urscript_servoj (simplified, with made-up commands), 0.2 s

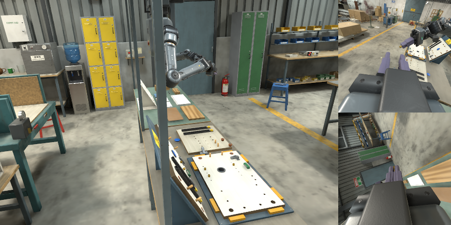R joints -14 42 -7 133 -38 -22 134, 421 -135 429, 63 64 -45, -29 -34 -89, 4. L joints -2 37 -12 124 -47 6 36, 408 60 481, 33 -93 -14, -94 -33 -4, 27. Torso joints 724. Base. Camera -229 -1850 821, 14 92 -37, 99 -16 -4
right: servoj([-0.2458, 0.7385, -0.1264, 2.3213, -0.6606, -0.3907, 2.3394])
right: rq_move(245)
left: servoj([-0.0432, 0.6474, -0.2113, 2.1608, -0.8256, 0.1003, 0.6327])
left: rq_move(182)
set_torso([0.724])
set_base([0.000, 0.000, 0.0000])

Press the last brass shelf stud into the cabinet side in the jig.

right: servoj([-0.1907, 0.7506, -0.1546, 2.2858, -0.7107, -0.2456, 2.2984])
right: rq_move(255)
left: servoj([0.0281, 0.6556, -0.2539, 2.0770, -0.9053, 0.2713, 0.6249])
set_base([0.000, 0.000, 0.0002])
